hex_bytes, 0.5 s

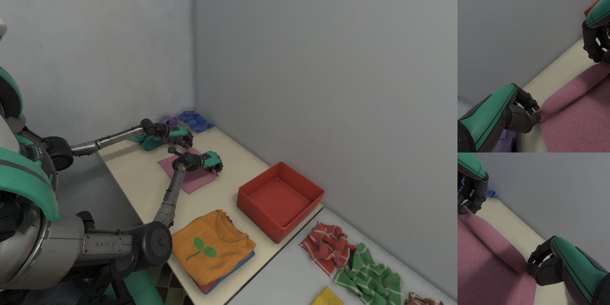R -23 672 703, 22 94 25, 61 -34 72, 1, tips 17 42 123, 21 59 126, 4 58 126, -13 51 122, -27 53 109. L -152 671 852, 28 94 18, -78 34 -52, 1, tips 18 -41 123, 22 -58 126, 4 -57 125, -12 -51 122, -28 -52 110. Base. Camera 707, 5 63 77, 100 -8 0

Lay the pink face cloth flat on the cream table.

7E986A8A1A4680A801FFF8008008008008008008008008008008008008008008007F77A48A15C1806805FFF800800800800800800800800800800800800800800800800800800
